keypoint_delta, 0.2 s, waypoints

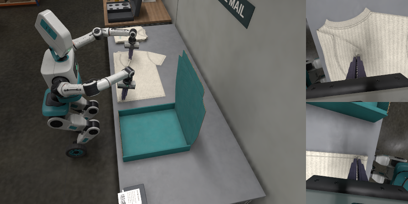R -224 1157 1077, -25 97 -5, -95 -25 -18, 4. L -210 1154 1590, -17 98 -4, 97 18 19, 3. Base. Camera 1181, 1 75 67, 100 -1 0

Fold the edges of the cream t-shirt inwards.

R501500500515504503485496497 L499500500518503503485497497 B500500500
